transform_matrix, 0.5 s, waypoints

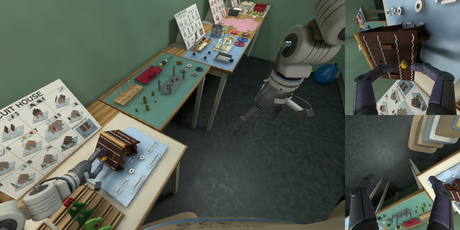R 294 -331 312, 0 0 -100, -11 99 0, 123, tips 0 -70 146, 0 70 147. L 426 177 92, 69 -45 -56, -38 44 -81, 29, tips 0 25 130, 0 -21 130. Base. Camera 90 -20 673, 63 -17 -76, -26 -97 0
right matrix: -0.994 -0.113 0.000 0.294 -0.113 0.994 0.000 -0.331 0.000 0.000 -1.000 0.312; gripper: 0.123; thumb: 0.000 -0.070 0.146; index: 0.000 0.070 0.147
left matrix: -0.614 -0.380 0.692 0.426 -0.778 0.438 -0.450 0.177 -0.132 -0.815 -0.565 0.092; gripper: 0.029; thumb: 0.000 0.025 0.130; index: 0.000 -0.021 0.130
base: 0.000 0.000 0.000

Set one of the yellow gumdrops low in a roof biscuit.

right matrix: -0.994 -0.113 0.000 0.294 -0.113 0.994 -0.001 -0.331 0.000 -0.001 -1.000 0.311
left matrix: -0.614 -0.379 0.692 0.422 -0.778 0.438 -0.451 0.180 -0.132 -0.815 -0.564 0.106; gripper: 0.031; index: 0.000 -0.022 0.130
